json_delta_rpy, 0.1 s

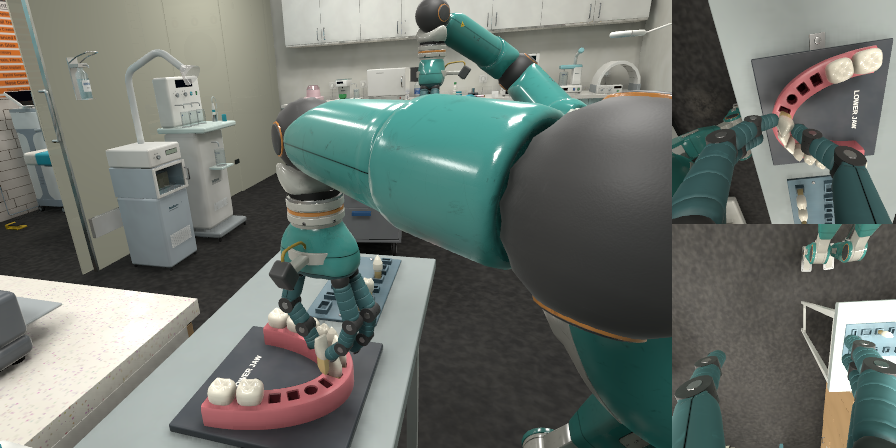R 371 -327 253, 0 0 -100, 0 100 0, 126, tips 0 -75 146, 12 74 147, -12 74 147. L 425 302 97, 0 0 -100, 98 -19 0, 22, tips 0 17 146, 12 -14 147, -12 -31 146. Base. Camera 272 701 391, 30 -89 -34, -95 -30 -6

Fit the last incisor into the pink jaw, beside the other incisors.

{"left": {"position": {"x": -0.2, "y": -0.6, "z": -3.1}, "grip": 0.15}}
